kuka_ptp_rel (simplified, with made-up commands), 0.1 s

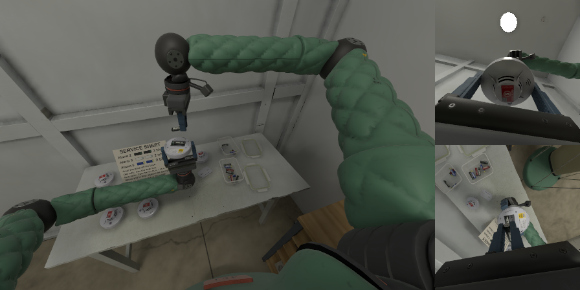R joints 103 37 -87 126 104 -90 16, 570 -34 471, 1 4 -100, -96 29 0, 13. L joints 58 30 -95 110 -125 -99 -84, 567 0 378, 0 -1 100, 0 -100 -1, 99. Torso joints 753. Base. Head -17 42. Camera 143 -23 758, 70 -22 -68, -29 -96 0

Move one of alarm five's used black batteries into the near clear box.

R: PTP_REL {A1 -1.67, A2 2.06, A3 -0.57, A4 0.46, A5 -1.98, A6 0.94, A7 -2.38}
R: GRIP(0.0)
L: GRIP(89.4)
